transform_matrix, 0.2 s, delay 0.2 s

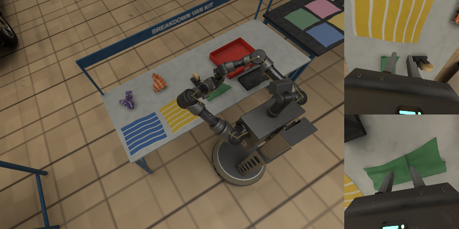R 554 6 54, 1 0 -100, -4 -100 0, 44. L 514 207 146, 37 1 -93, 93 1 37, 28. Base. Camera -134 696 1407, 43 -15 -89, -48 -87 -9
right matrix: 0.999 -0.040 0.006 0.554 -0.040 -0.999 -0.001 0.006 0.006 0.000 -1.000 0.054; gripper: 0.044
left matrix: -0.009 0.927 0.374 0.514 1.000 0.007 0.006 0.207 0.003 0.375 -0.927 0.146; gripper: 0.028
base: 0.000 0.000 0.000

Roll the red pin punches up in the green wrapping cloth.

right matrix: 1.000 -0.032 0.001 0.549 -0.032 -0.999 0.007 0.008 0.001 -0.007 -1.000 0.052
left matrix: -0.009 0.927 0.375 0.514 1.000 0.007 0.006 0.207 0.003 0.375 -0.927 0.146
